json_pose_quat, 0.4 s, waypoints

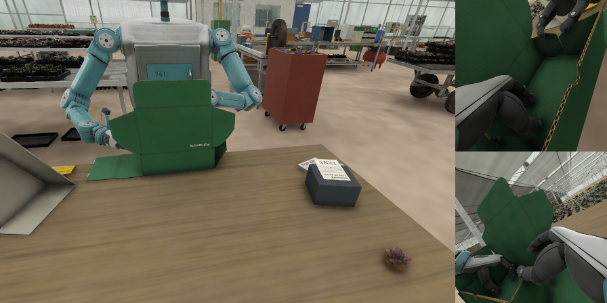R 480 -114 905, 3 98 -20, 99 0 17, 39, tips 20 25 123, 21 78 125, 6 80 125. L 488 48 837, -2 -3 -100, -88 47 0, 34, tips 15 -22 124, 21 -71 125, 4 -71 125. Base. Camera 1249 -22 1287, -84 23 -49, 24 97 3
{"right": {"position": [0.480, -0.114, 0.905], "rotation": [0.398, -0.508, -0.586, -0.491], "gripper": 0.039, "thumb": [0.020, 0.025, 0.123], "index": [0.021, 0.078, 0.125], "middle": [0.006, 0.080, 0.125]}, "left": {"position": [0.488, 0.048, 0.837], "rotation": [0.015, 0.514, -0.857, 0.010], "gripper": 0.034, "thumb": [0.015, -0.022, 0.124], "index": [0.021, -0.071, 0.125], "middle": [0.004, -0.071, 0.125]}, "base": [0.000, 0.000, 0.000]}

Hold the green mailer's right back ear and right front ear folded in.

{"right": {"position": [0.481, -0.114, 0.898], "rotation": [0.401, -0.512, -0.583, -0.487], "gripper": 0.057, "thumb": [0.015, 0.011, 0.124], "index": [0.021, 0.083, 0.125], "middle": [0.004, 0.084, 0.125]}, "left": {"position": [0.487, 0.049, 0.828], "rotation": [0.017, 0.515, -0.857, 0.008], "gripper": 0.033, "thumb": [0.015, -0.024, 0.124], "index": [0.021, -0.070, 0.125], "middle": [0.004, -0.072, 0.125]}}
